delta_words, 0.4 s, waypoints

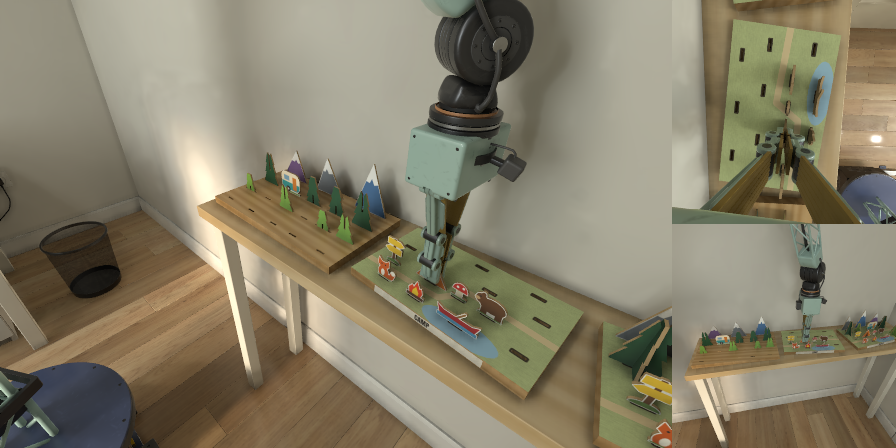R 167 372 445, 0 100 0, -75 1 -66, 2. Camera 1184, 0 54 84, 100 0 0

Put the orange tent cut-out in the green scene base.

R down 1 tipaway 0 open 14
